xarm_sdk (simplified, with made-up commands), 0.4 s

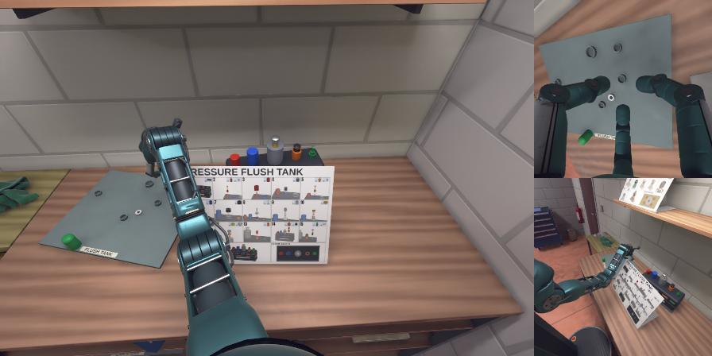R 674 325 192, 32 25 -91, -72 -57 -41, 35, tips 0 -26 153, 23 13 153, -23 13 153. Base. Camera 112 0 691, 71 0 -70, 0 -100 0
arm.set_servo_cartesian([673.9, 324.6, 192.5, -156.1, -0.2, -51.8])
arm.set_gripper_position(203)
arm.move_thumb(0.0, -25.8, 152.7)
arm.move_index(22.6, 13.0, 152.5)
arm.move_middle(-22.6, 13.0, 152.6)
base.move(0.0, 0.0, 0.0)

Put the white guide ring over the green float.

arm.set_servo_cartesian([634.5, 399.3, 136.1, -156.0, 0.1, -45.9])
arm.set_gripper_position(202)
arm.move_thumb(0.0, -25.9, 152.6)
arm.move_index(23.2, 13.5, 152.7)
arm.move_middle(-22.4, 12.8, 152.5)
